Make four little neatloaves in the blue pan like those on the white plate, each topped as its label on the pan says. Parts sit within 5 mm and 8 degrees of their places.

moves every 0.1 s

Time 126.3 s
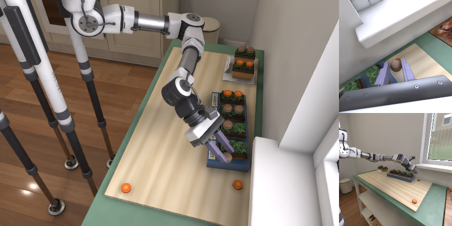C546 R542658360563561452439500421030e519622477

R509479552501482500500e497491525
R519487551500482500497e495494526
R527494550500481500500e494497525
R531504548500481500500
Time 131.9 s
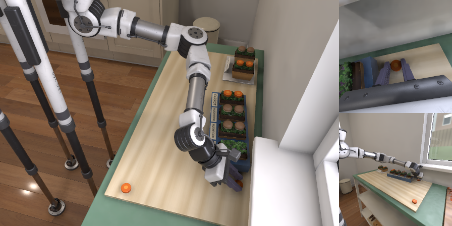C546 R554682352567572483475500403028e520622450

hold
R500500500501500500496
R500500500501500500509
hold
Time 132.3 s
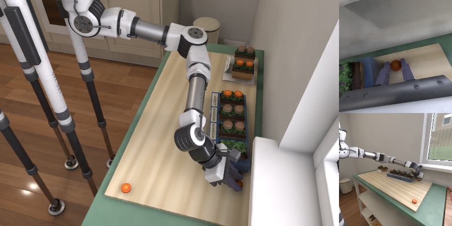C546 R554682352567573483475500403028e520621450

hold
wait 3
R491490503
R481479506499499500500
R474471509499498500500
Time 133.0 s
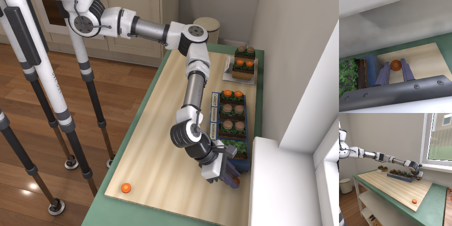C546 R551679353567572483475500403028e520620451

R472468511500497500500
R473466514501497500500
R476466518500497500500e503481508
R487469526500497500500e503482517
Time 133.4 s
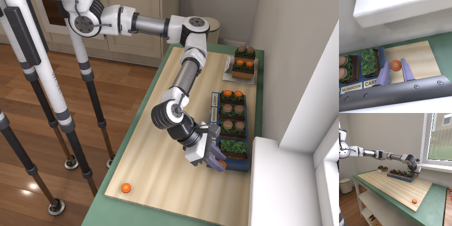C546 R539665358568572485479500402028e522613454

R499475532500497500500
R515488535500497500500
R525500534500497500500
R523508526
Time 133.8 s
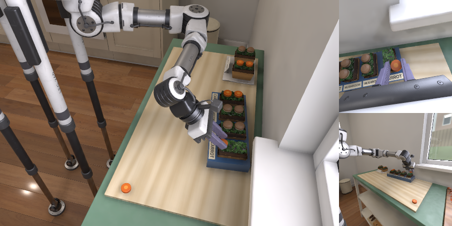C546 R543657374568572488484499401028e522610468

R515512516500498500500
R507508507
R502503502
hold
hold
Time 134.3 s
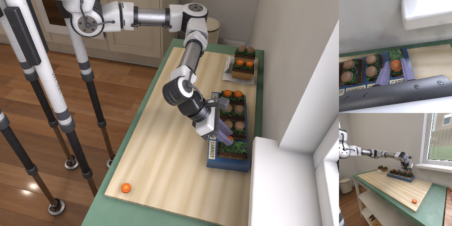C546 R547661378569572489485499401028e522611473

R500505500501500499500
R501510500
R501510499
R500507499500500500512
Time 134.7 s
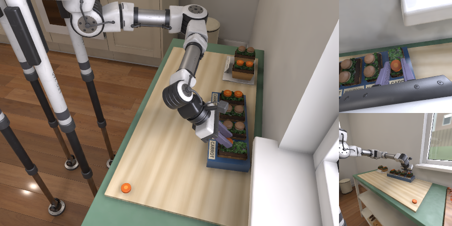C546 R547663378569571490485500401028e522613472

R500505500
R500503500
hold
hold
R500500500
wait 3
